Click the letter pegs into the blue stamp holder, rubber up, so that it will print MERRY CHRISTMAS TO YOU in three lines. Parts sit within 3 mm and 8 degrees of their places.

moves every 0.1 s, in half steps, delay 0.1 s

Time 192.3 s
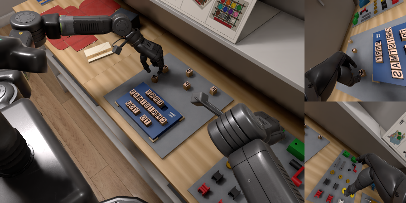C553 R541647323500600500578500563096t515488623i521606624m504606625r487607622l472604602e537596229 L481693431500600500407500536015t515474624i515432626m506457574r490459566l479460559e386628425

L498506499500506500500
hold
hold
hold
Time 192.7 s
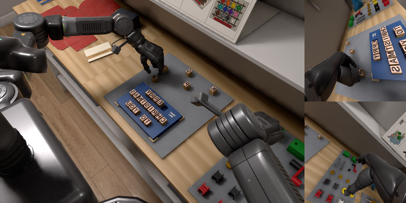C553 R541647323500600500578500563096t515488623i521606624m504606625r487607622l472604602e537596229 L480694431500600500409500541015t515474624i515432626m506457574r490459566l479460559e387629425

L498512499
L498526499
L497530498
L498522499t500497500i500504500
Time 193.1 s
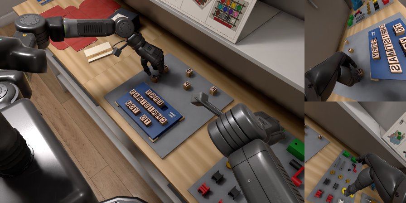C553 R541647323500600500578500563096t515488623i521606624m504606625r487607622l472604602e537596229 L480698431500600500409500541015t515474624i515432626m506457574r490459566l479460559e387630425

L498512499t500495500i500507500
Lt500495500
L499498497t500495500i501507500
Lt500498499i500505498
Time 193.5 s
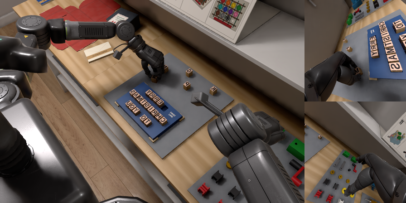C553 R541647323500600500578500563096t515488623i521606624m504606625r487607622l472604602e537596229 L480700431500600500409500541009t515471625i515436626m506457574r490459566l479460559e387631425

Lt500494498i501509497m500500498r500500498l500500499
L498494499t501491497i501510496m500500497r500500497l500500497
L498476499t501490497l501500497
L499456497t501489498i501508498m500500497r500500497
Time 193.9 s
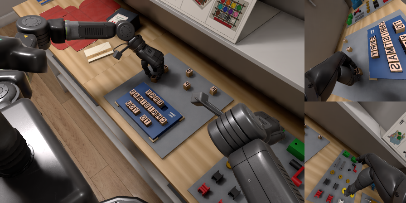C553 R541647323500600500578500563096t515488623i521606624m504606625r487607622l472604602e537596229 L480699432500600500409500541008t515471624i515439625m506456572r490460564l479460557e387631425

L500450491502496501500t501491498m500500497r500500497l501499498e490474501
L503456483502486501500m500500497l500500498e490472501
L507466463500470500500m500500497r500500497l500500498
L512472445500454500500t501491497m500500497l500500498
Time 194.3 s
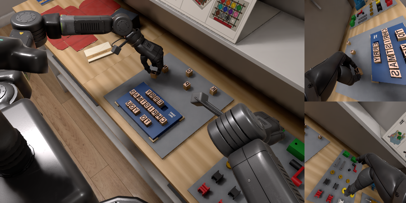C553 R541647323500600500578500563096t515488623i521606624m504606625r487607622l472604602e537596229 L481690428500600500405499531008t515470624i515438626m506456569r490460561l479460555e385626425

L515480433500448500500
L515488433500446500500m500500497r500499497l500499498
L515494433498446499500e511506501
L517498429500444500500t501491498i502510497m500500497l500499498e524532502
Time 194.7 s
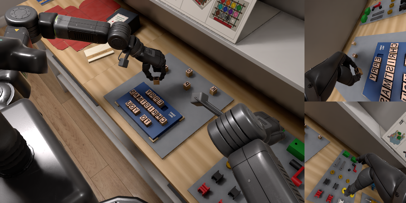C553 R541647323500600500578500563096t515488623i521606624m504606625r487607622l472604602e537596229 L484688415499600500400499495008t515470624i515438626m506456565r490459558l478459552e384623425

L517500425500436500500e543554501
L519500421501432498500m500499498r500499499l500499499
L519504426501436498500
L517504436501446498500
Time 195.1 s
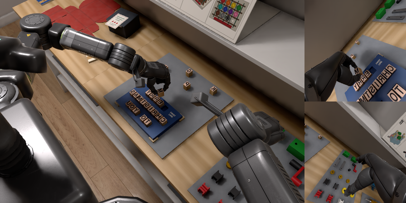C553 R541647323500600500578500563096t515488623i521606624m504606625r487607622l472604602e537596229 L488688400500600500412500453009t515471624i516438626m506455563r490458557l478458551e396632425

L511502456500460500500t501491498i501509497r500499499
L505500475500476500500
L500502488
L498506495
